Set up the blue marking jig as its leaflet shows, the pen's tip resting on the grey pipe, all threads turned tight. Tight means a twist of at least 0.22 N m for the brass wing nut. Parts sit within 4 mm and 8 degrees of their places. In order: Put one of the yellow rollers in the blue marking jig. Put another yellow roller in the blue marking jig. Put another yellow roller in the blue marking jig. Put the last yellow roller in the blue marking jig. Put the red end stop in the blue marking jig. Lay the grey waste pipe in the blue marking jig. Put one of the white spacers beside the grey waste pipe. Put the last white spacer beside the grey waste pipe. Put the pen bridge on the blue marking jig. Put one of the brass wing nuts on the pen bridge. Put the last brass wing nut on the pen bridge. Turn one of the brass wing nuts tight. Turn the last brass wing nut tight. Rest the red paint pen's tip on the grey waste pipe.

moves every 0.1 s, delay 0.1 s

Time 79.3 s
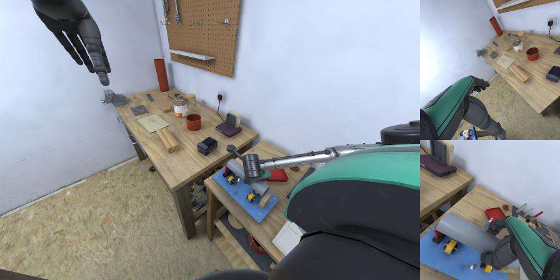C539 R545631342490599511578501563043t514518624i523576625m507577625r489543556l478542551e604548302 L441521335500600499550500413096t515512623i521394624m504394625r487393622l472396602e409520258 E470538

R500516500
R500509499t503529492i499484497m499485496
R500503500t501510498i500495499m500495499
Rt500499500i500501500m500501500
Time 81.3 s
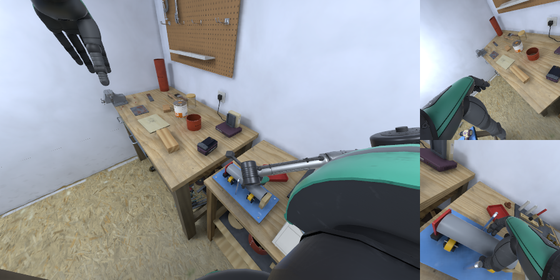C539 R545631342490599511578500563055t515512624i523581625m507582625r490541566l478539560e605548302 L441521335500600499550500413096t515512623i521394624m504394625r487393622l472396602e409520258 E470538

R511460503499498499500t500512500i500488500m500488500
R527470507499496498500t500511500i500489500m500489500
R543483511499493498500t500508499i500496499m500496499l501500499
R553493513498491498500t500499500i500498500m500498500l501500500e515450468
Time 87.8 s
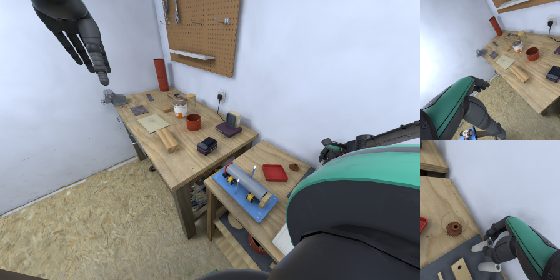C539 R638625366500600499532501595011t515533624i525558625m506560625r490543556l478541551e608512291 L441521335499600499550500413096t515512623i521394624m504394625r487393622l472396602e409520258 E470538

R455475494500485500500
R450480493500483500500
R449483492500482501500
R448485493500482501500
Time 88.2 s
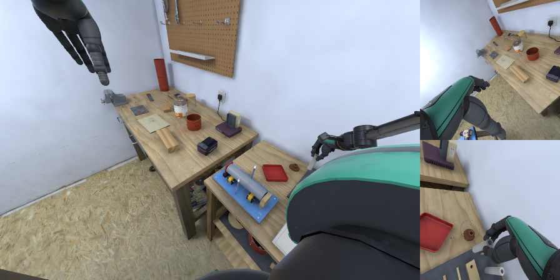C539 R620615363500600500511500599010t515534624i525558625m506560625r490543556l478541551e607502285 L441521335500600499550500413096t515512623i521394624m504394625r487393622l472396602e409520258 E470538

R447485493500482501500
R446486493500481500500
R446486493500481500500
R447486494500482501500
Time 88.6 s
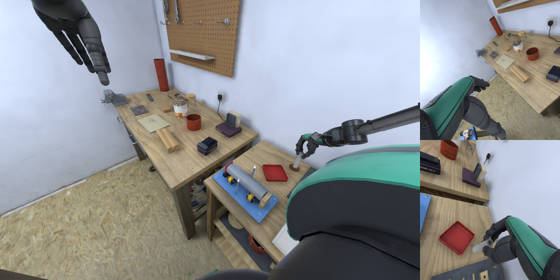C539 R598609360500600501484499599010t515534624i525558625m506560625r490543556l478541551e604496282 L441521335499600499550500413096t515512623i521394624m504394625r487393622l472396602e409520258 E470538

R448485494500482501500
R447485493500482501500
R447486493500482501500
R448486494500482500500
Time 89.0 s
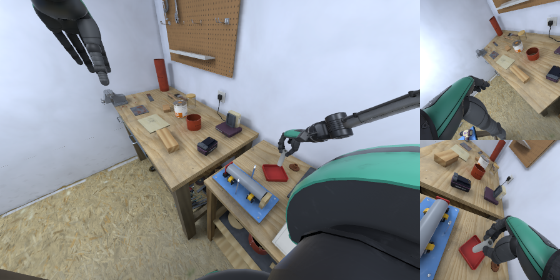C539 R579603358500600501463499593010t515534624i525558625m506560625r490543556l478541551e600491282 L441521335499600499550500413096t515512623i521394624m504394625r487393622l472396602e409520258 E470538

R448486494500482500500i496488496
R454491494500484501500
R466499495500488501500
R480504497500493501500
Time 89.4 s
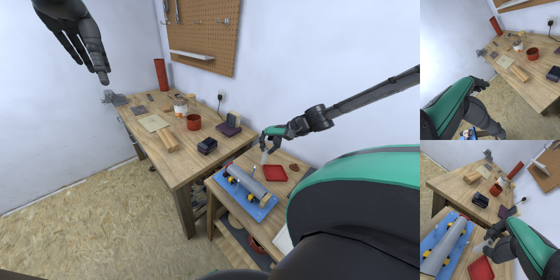C539 R558598355500600501441499581011t515533624i523558626m506560625r490543556l478541551e593486286 L441521335500600499550500413096t515512623i521394624m504394625r487393622l472396602e409520258 E470538

hold
hold
hold
hold
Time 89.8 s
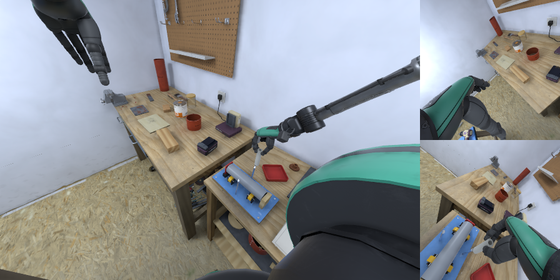C539 R553599355499600501436499577011t515533624i523558626m506560625r490543556l478541551e593487288 L441521335499600499550500413096t515512623i521394624m504394625r487393622l472396602e409520258 E470538

R500501500498500503500
R500502500497500506500e505506502
R501503500
R501503501499500502500
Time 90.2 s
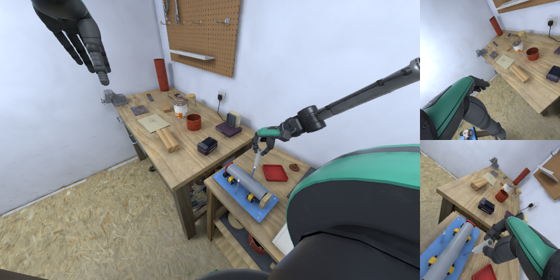C539 R553600355494600498436497577011t515533624i523558626m506560625r490543556l478541551e594489288 L441521335500600499550500413096t515512623i521394624m504394625r487393622l472396602e409520258 E470538

R501504500
R500505499
hold
R499501500
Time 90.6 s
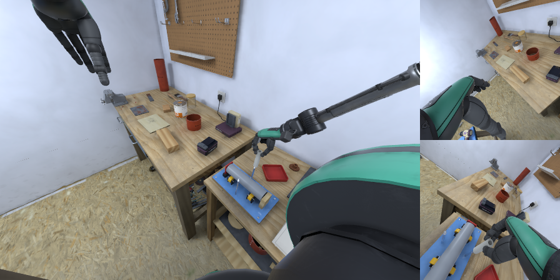C539 R553602355493600498436497577011t515533624i523558626m506560625r490543556l478541551e595491289 L441521335500600499550500413096t515512623i521394624m504394625r487393622l472396602e409520258 E470538

hold
R500500500
R500502500t502516495i498487495m500495499
R500513500
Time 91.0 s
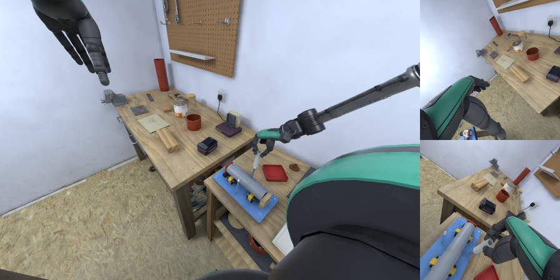C539 R553602355493600498436497577011t515533624i523558626m506560625r490543556l478541551e595491289 L441521335500600499550500413096t515512623i521394624m504394625r487393622l472396602e409520258 E470538

R500525500
R500532500
R501532500
R500532500
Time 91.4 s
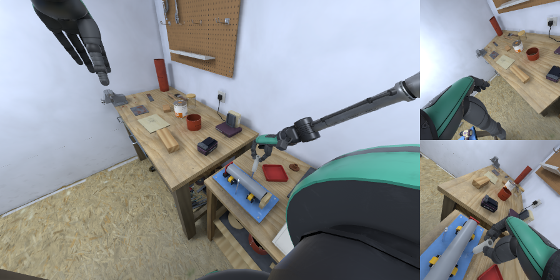C539 R552612355493600497436498577011t515533624i523558626m506560625r490543556l478541551e601502294 L441521335500600499550500413096t515512623i521394624m504394625r487393622l472396602e409520258 E470538

R500532500
R500532499
R500530499
R499520500
